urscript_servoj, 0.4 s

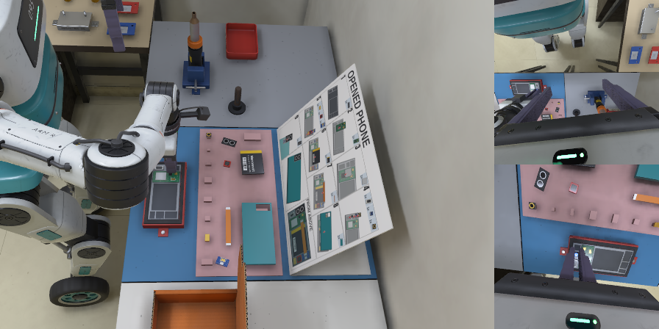R joints 101 36 -122 117 -94 63 88, 375 -151 39, 0 0 -100, -15 -99 0, 10. L joints 109 31 -77 124 -63 99 -83, 292 90 285, 0 0 -100, 0 100 0, 128. Torso joints 369. Base. Camera 398 -758 981, 15 52 -84, 98 -17 7
servoj([1.7694, 0.6277, -2.1370, 2.0501, -1.6356, 1.1015, 1.5386]) # right
rq_move(235) # right
servoj([1.9061, 0.5451, -1.3472, 2.1638, -1.1060, 1.7240, -1.4518]) # left
rq_move(0) # left
set_torso([0.369])
set_base([0.000, 0.000, 0.0000])

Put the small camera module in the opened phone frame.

servoj([1.7680, 0.6277, -2.1386, 2.0529, -1.6395, 1.1000, 1.5427]) # right
rq_move(205) # right
set_base([0.000, 0.000, -0.0001])
